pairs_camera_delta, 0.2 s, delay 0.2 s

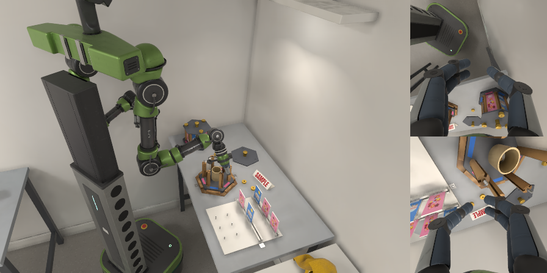R 121 179 1405, 25 59 77, -20 -74 64, 20, tips 0 -19 146, 12 18 147, -12 18 147. L -416 -81 1685, 0 80 60, 11 -60 79, 29, tips 0 24 145, 12 -23 147, -12 -23 147. Base. Camera 2020, 1 -80 -60

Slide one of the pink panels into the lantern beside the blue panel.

R: position x=+78 y=+72 z=-73 rotation rx=+1.9 ry=+25.9 rz=+16.5 grip=+1 thumb thumb_x=+0 thumb_y=+0 thumb_z=+0 index index_x=+0 index_y=+0 index_z=+0 middle middle_x=+0 middle_y=+0 middle_z=+0 | L: position x=+0 y=+0 z=+0 thumb thumb_x=+0 thumb_y=-1 thumb_z=+0 index index_x=+0 index_y=+0 index_z=+0 middle middle_x=+0 middle_y=+0 middle_z=+0 | base forward=+0 left=+0 turn_left=+0.0
